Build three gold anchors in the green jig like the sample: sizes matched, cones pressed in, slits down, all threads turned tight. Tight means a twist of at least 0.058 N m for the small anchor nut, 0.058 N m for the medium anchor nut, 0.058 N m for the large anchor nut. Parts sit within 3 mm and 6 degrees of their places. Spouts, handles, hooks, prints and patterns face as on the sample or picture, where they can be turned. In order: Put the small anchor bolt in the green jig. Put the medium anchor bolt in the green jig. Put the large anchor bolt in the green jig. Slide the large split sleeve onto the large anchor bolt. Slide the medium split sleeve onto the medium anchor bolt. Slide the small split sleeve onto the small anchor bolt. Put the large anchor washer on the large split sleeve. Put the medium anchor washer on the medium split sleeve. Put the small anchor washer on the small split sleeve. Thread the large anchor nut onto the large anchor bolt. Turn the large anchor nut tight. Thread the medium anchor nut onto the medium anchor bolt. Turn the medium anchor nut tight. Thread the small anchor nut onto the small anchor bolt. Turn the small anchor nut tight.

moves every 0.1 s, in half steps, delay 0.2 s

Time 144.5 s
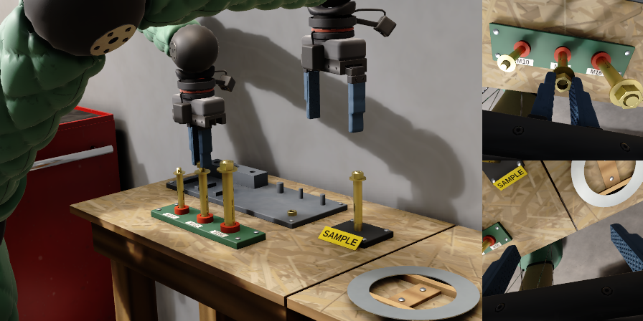C515 R535567550500600500544500410110e462508446 L479598614501600500543500410018e421527725

L498504501500612500500
L498504501500610500500e526558508
L496504501500612500500
L496504501500612500500e523556507
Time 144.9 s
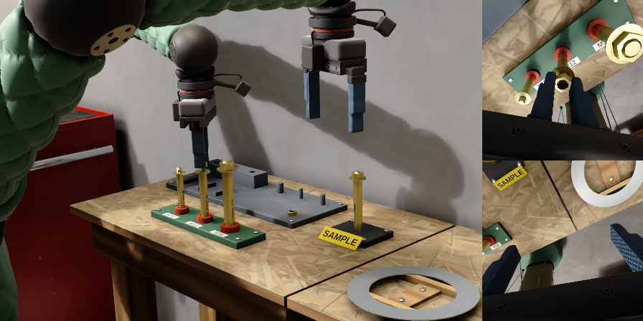C515 R535567550500600500544500410110e462508446 L480598614500600500466500406018e425538728

L497504503502612499500
L498504501502610499500
L499504503500612500500e522556503
L498504501500610500500
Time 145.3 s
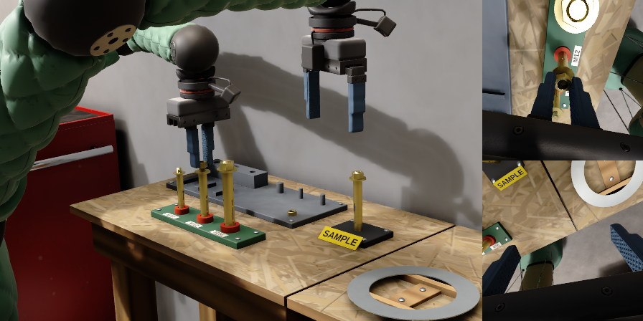C515 R535567550500600500544500410110e462508446 L480598614500600500409500459018e429548730

L498504501500612500500e518548502
L498504501500614500500
L498504501500610500500
L498504501500612500500e518548498
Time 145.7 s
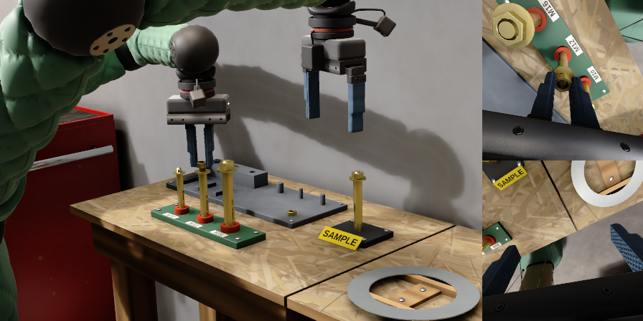C515 R535567550500600500544500410110e462508446 L480598614500600500406500535018e432556730

L498504501500612500500
L498504501499614498500
L498502501499612498500e515546495
L498500501502610499500
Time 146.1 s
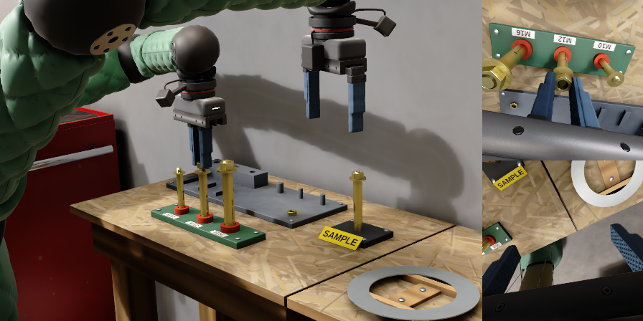C515 R535567550500600500544500410110e462508446 L480598614500600500459500591018e435564730

L498500501502612499500
L498498501499604498500e511538496
L498498501499566498500
L498498501499528498500
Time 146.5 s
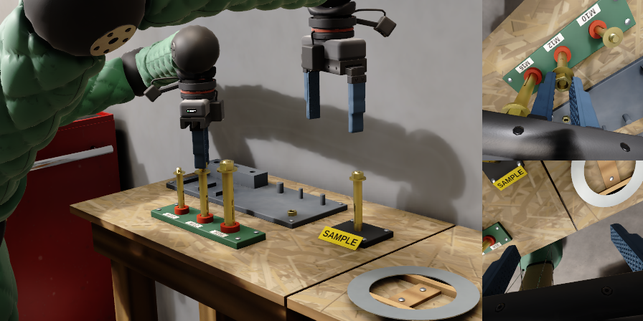C515 R535567550500600500544500410110e462508446 L480599614500600500535500594018e437571729

L498498501500506500500
hold
hold
L498498501499500498510
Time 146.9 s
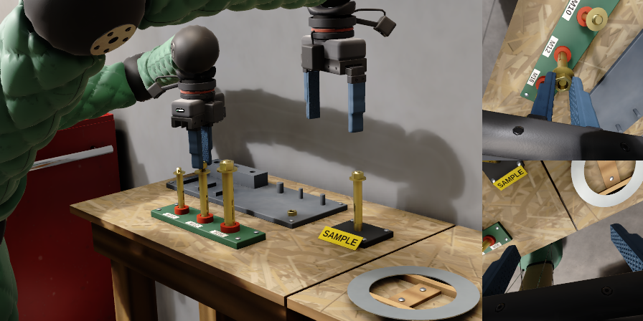C515 R535567550500600500544500410110e462508446 L480599614500600500553500585018e438572729

hold
hold
hold
L496496501500492500500
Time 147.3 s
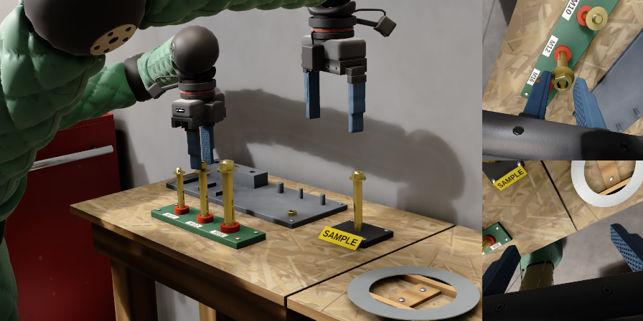C515 R535567550500600500544500410110e462508446 L480599614500600500553500585028e437572729

L496496501500456500500
L496496501500416500500
L496496501500392500500e491470503
L496498501500386500500
